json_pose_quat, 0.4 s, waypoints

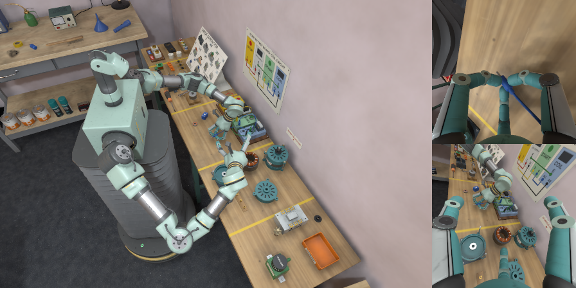R 503 -86 302, 15 93 -34, 97 -20 -11, 142, tips 0 -82 147, 71 41 147, -71 41 147. L 422 217 25, -52 -10 -85, 25 93 -26, 12, tips 0 16 132, 11 -6 131, -12 -7 132. Base. Camera 370 -792 1220, 4 62 -78, 100 -7 0
{"right": {"position": [0.503, -0.086, 0.302], "rotation": [0.397, -0.654, -0.494, -0.414], "gripper": 0.142, "thumb": [0.000, -0.082, 0.147], "index": [0.071, 0.041, 0.147], "middle": [-0.071, 0.041, 0.147]}, "left": {"position": [0.422, 0.217, 0.025], "rotation": [0.256, -0.154, -0.950, 0.094], "gripper": 0.012, "thumb": [0.000, 0.016, 0.132], "index": [0.011, -0.006, 0.131], "middle": [-0.012, -0.007, 0.132]}, "base": [0.000, 0.000, 0.000]}

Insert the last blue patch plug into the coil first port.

{"left": {"position": [0.428, 0.218, 0.057], "gripper": 0.000, "thumb": [0.000, 0.012, 0.130], "index": [0.009, -0.005, 0.129], "middle": [-0.009, -0.003, 0.129]}}
